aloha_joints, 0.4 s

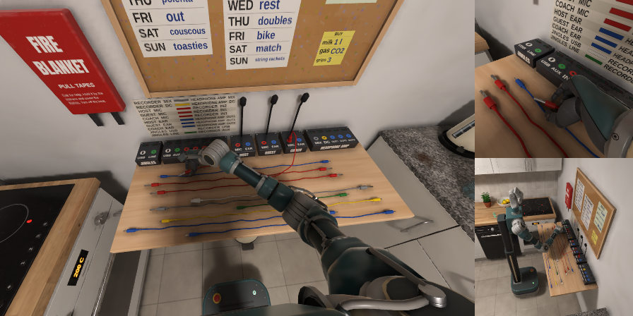R joints 38 11 -52 83 37 -56 36, 562 143 940, -15 40 -91, 93 36 0, 15, tips 16 26 124, 15 69 125, 6 44 74, -10 41 66, -21 39 60. Torso joints 831. Base. Head -7 52. Camera 129 -11 1546, 61 -7 -79, -12 -99 0
[0.667, 0.196, -0.907, 1.449, 0.654, -0.973, 0.624, 0.16, 0.016, 0.026, 0.124, 0.015, 0.069, 0.125, 0.006, 0.044, 0.074, -0.010, 0.041, 0.066, -0.021, 0.039, 0.060, 0.831, 0.000, 0.000, 0.000, -0.121, 0.900]

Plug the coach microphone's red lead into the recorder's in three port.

[0.655, 0.207, -0.907, 1.476, 0.645, -0.980, 0.635, 0.24, 0.015, 0.019, 0.124, 0.015, 0.070, 0.125, 0.006, 0.044, 0.074, -0.010, 0.041, 0.066, -0.021, 0.039, 0.060, 0.831, 0.000, 0.000, 0.000, -0.120, 0.900]
